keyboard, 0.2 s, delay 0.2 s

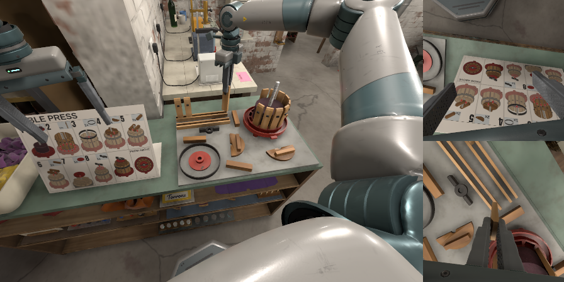R 69 392 639, 0 100 0, 59 0 81, 11. L -333 276 276, 0 100 0, -90 0 -44, 128. Base. Camera 610, 0 76 64, 100 0 0

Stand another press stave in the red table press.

R> d39 f5 s9 e13 x11
